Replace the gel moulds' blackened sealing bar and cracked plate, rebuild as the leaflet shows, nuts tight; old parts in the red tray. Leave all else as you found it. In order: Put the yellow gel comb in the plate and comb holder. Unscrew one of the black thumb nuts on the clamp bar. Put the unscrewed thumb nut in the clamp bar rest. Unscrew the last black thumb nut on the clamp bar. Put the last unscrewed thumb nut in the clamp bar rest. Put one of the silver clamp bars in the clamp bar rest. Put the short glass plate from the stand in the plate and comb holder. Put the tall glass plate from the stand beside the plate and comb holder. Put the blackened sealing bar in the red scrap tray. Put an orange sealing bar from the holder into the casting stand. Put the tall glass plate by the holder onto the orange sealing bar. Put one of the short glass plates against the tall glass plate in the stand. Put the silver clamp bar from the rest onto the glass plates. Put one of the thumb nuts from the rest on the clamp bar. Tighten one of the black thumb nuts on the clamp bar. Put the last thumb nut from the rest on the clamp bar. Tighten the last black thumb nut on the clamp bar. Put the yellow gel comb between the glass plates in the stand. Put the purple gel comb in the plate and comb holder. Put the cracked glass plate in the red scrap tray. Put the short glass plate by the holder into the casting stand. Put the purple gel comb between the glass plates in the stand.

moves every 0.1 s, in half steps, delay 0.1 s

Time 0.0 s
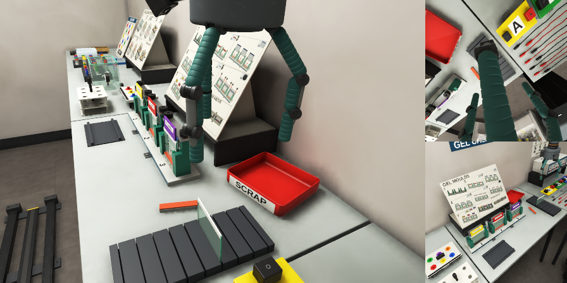C528 R501538327500600501545501410128e457453289

hold
B500502500
B500508500
B500516500
B500525500
B500533500
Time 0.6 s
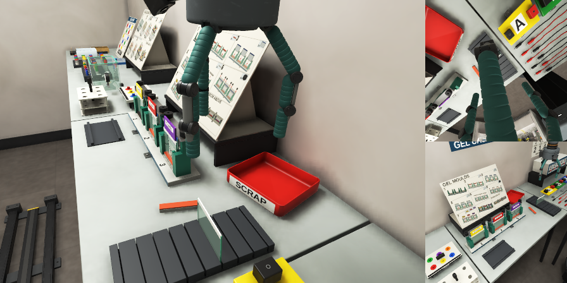C528 R497538334500600501545501411128e454453295

B500540500
B500546500
B500552500
B500557500
B500562500
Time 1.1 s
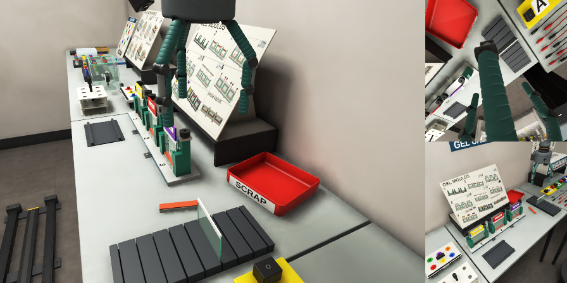C528 R487538356500600501545501411128e443453318

B500566500
B499568500
B499570500
B500571501
B500571501
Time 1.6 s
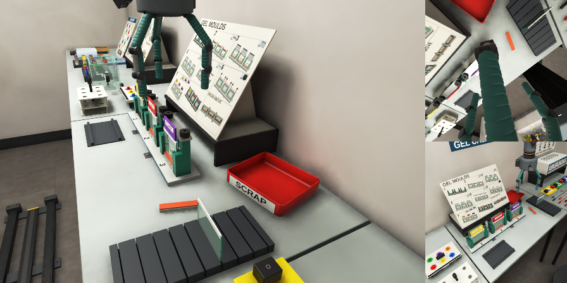C528 R470538389500600501545501411128e426453351

B500570500
B500568500
B500565500
B500561500
B500557500
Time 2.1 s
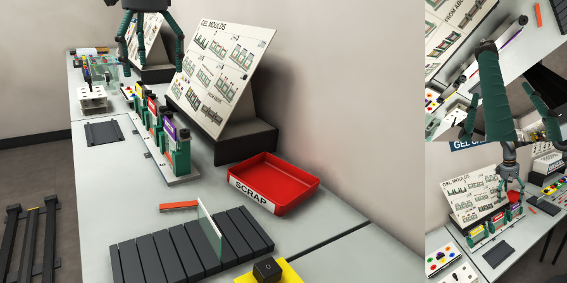C528 R453538422500600501545501411128e409453384

B500552500
B500545500
B500538500
B500531500
B500524500
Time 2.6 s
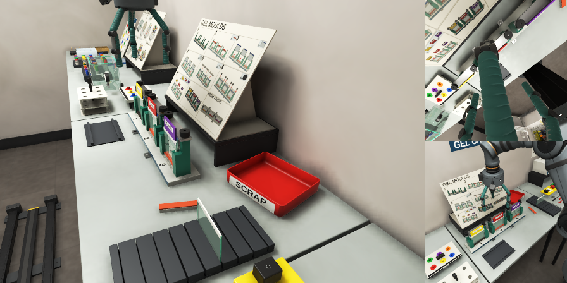C528 R443538443500600501545500411128e399453405

B500516500
B500507500
hold
hold
hold
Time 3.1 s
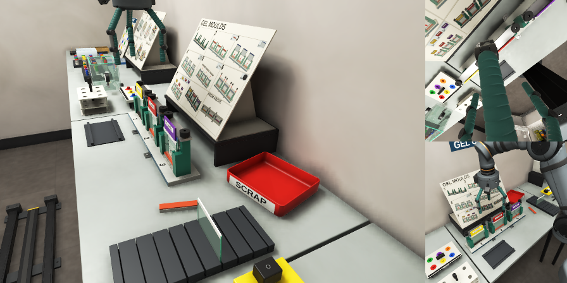C528 R441538446500600501545501411128e397453408

hold
hold
hold
hold
E488496
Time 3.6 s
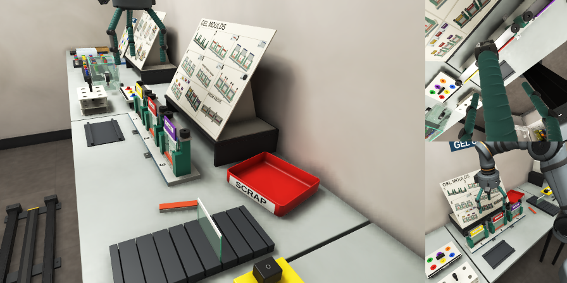C528 R441538446500600501545501411128e397453408

E463489
E429478
E399469
E381464
E381464
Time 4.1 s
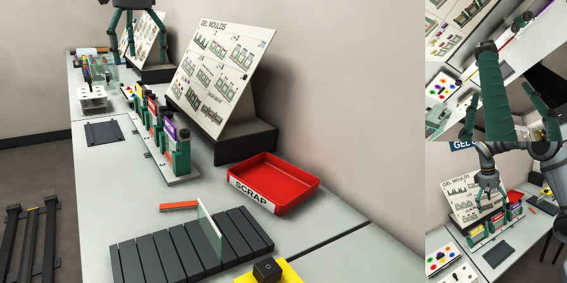C528 R441538446500600501545501411128e397453408

E399469
E432479
hold
hold
hold
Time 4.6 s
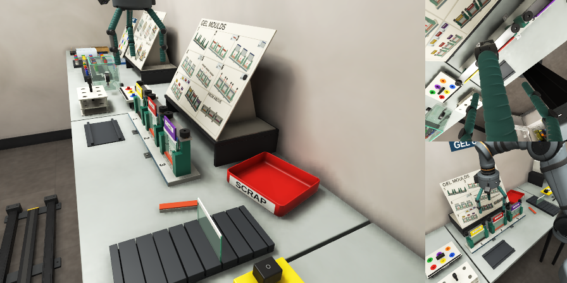C528 R441538446500600501545501411128e397453408

hold
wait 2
R497494508500496500460
R495492515500492500460
R490500524500486500460
R488508530500482500460
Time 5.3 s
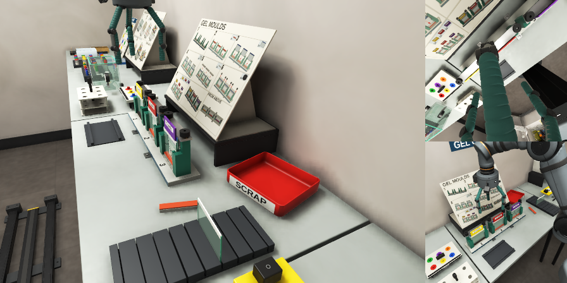C528 R440537449500600501548501412117e397454410

R489514534500480500460
R489516534500480500460
R487516534500480500460
R487516534500480500460
R487518532500482500460
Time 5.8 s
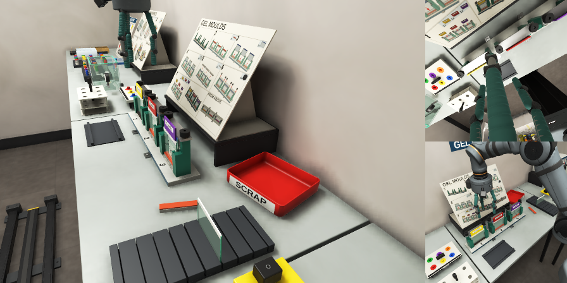C528 R437541458500600500564500423073e397457416

R490518530500482500460
R490518530500482500500
R490520530502482501500
R491524528502484501500
R491526527500484500500
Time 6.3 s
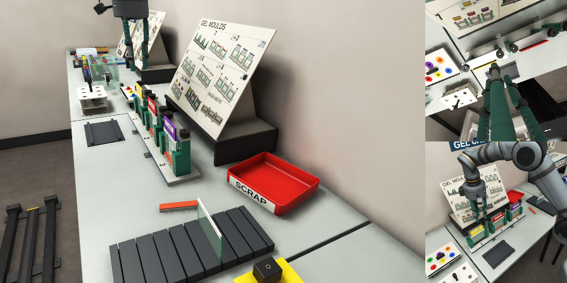C528 R434546466499600500576501435028e398461422

R490528524500486500500
R493530521501488498500
R495534515501490498500
R496536511502494501500
R498540506
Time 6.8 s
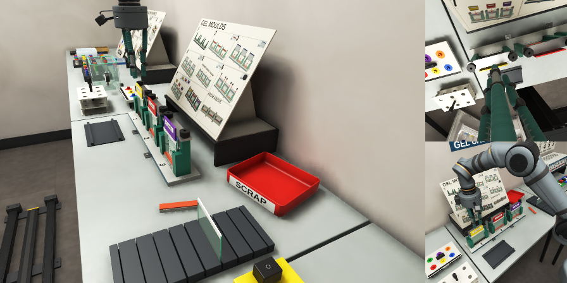C528 R432555471500600500583500444028e398464427

R499542502
R500536500
R500526500
R500512500500498500500
hold
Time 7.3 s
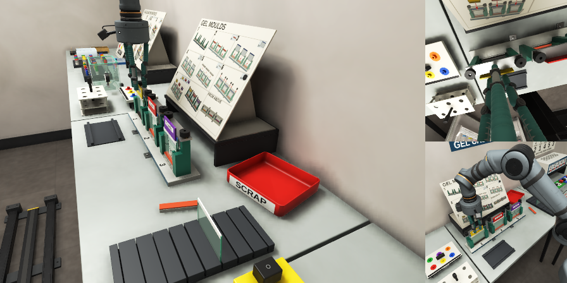C528 R432564472499600500583501444028e400467428

hold
R501500498
R501500498500500500472
hold
hold
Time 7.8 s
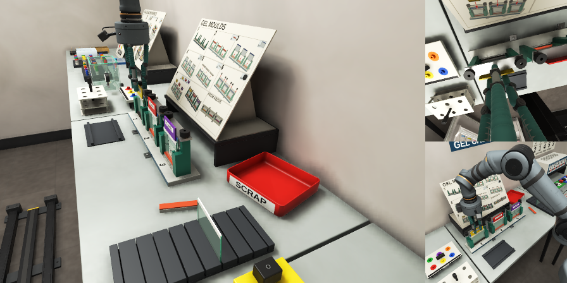C528 R432564472499600500584501445023e400467428

hold
hold
hold
hold
hold
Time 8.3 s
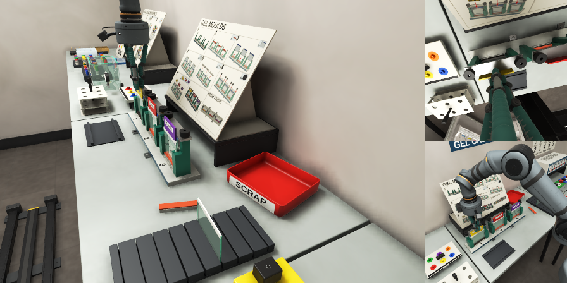C528 R432564472499600500584501445009e400467428

R500498500
R502488501
R502474501
R500458500
R500448500
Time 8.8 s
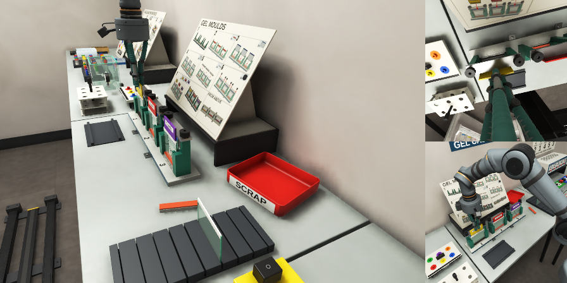C528 R432557472499600500584501445008e399465427

R503432491
R508422477
R514426452
R522438427500502500500
R531460407
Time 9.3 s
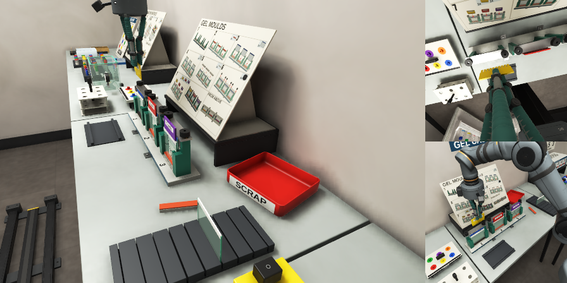C528 R435540462500600501583500445008e397457417

R534480399
R534496398
R534506398
R532514397497502501500
R532518397
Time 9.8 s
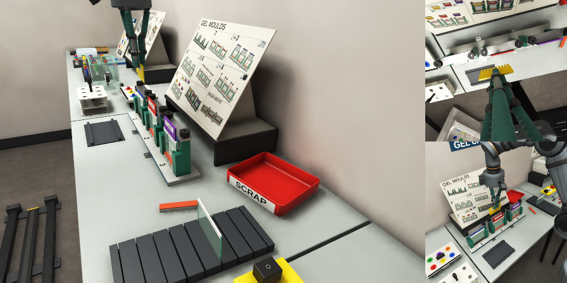C528 R445540432500600501583501444008e399451399

R534520398
R534524399
R533528401
R533530401
R533530401
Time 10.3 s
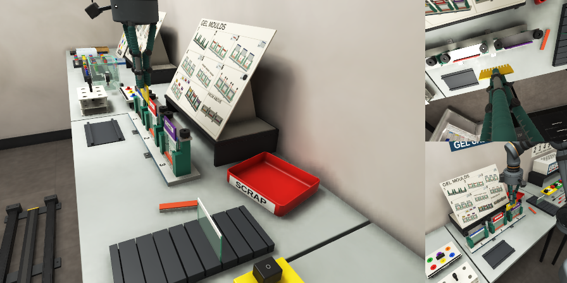C528 R454547405500600501583501444008e404449385

R534530399
R533530401500502500500
R533530401
R533530401
R533530401
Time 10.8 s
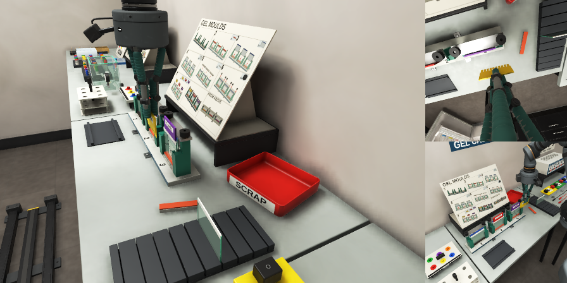C528 R463554380500600501582501443008e413451372

R533530401
R533530401
R533530401499502497500
R533530401
R533530401
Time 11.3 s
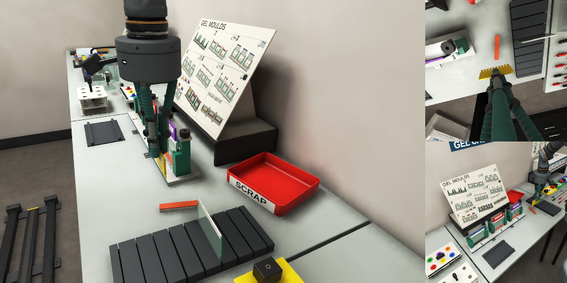C528 R472563354500600501582500442008e423456357

R535530402
R534534406
R530538411
R523544432
R515546456
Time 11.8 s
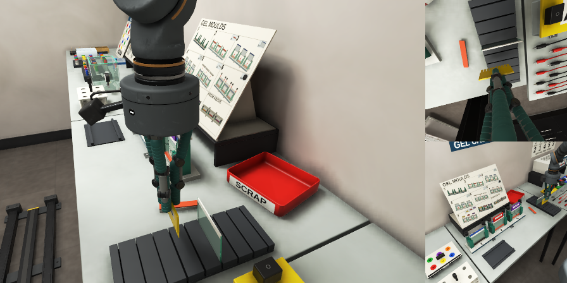C528 R480573329500600501582500442008e433466341

R506538481
R502524494
R500512500500502500500
hold
R500500500500500500500
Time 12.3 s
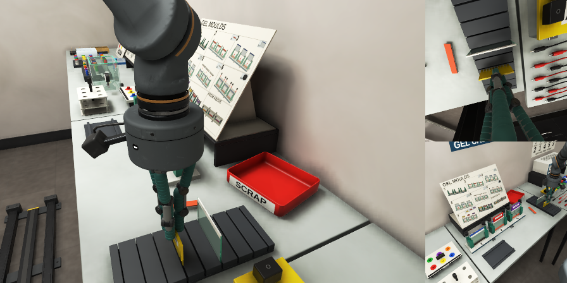C528 R481579327501600500581500441008e436469339

hold
hold
R503504499
R504506495498500499500
R504508495
R501508498
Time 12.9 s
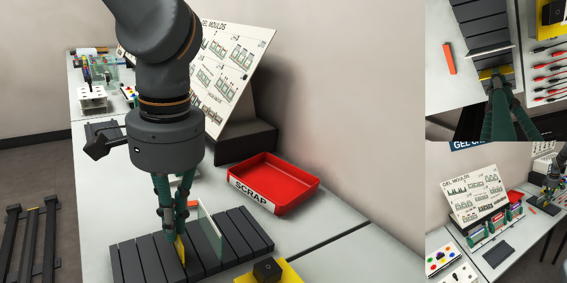C528 R481580326501600500581499442008e436470339

R500506500
R500506500
hold
hold
hold
